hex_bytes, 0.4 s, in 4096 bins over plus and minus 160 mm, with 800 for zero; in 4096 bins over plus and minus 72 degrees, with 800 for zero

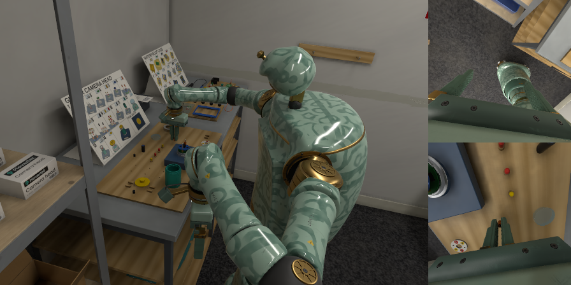R -128 681 1207, 0 100 0, -96 0 27, 8. L 9 565 530, 0 100 0, -1 0 100, 110. Base. Camera 1586, 4 50 87, 100 -8 0

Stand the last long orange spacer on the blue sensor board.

9CA6C050B800800800F13800800800800800800000800800800
